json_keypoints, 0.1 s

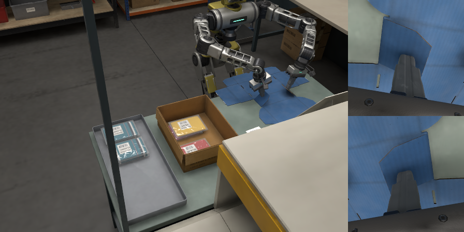R 532 -85 47, 1 31 -95, -2 -95 -31, 0. L 536 93 49, -1 -31 -95, -3 -95 31, 0. Base. Camera 1684 -1149 1200, -68 31 -66, 42 91 0
{"right": {"points": [531.2, -121.5, 161.5, 532.6, -75.2, 50.4, 532.2, -94.3, 44.2]}, "left": {"points": [536.9, 129.6, 163.2, 535.9, 83.4, 52.0, 536.4, 102.5, 45.9]}, "base": [0.0, 0.0, 0.000]}

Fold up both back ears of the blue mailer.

{"right": {"points": [531.3, -110.1, 140.5, 532.7, -63.8, 29.4, 532.2, -82.9, 23.2]}, "left": {"points": [536.8, 118.2, 142.2, 535.8, 72.0, 31.0, 536.4, 91.1, 24.9]}, "base": [-0.2, 0.1, 0.000]}
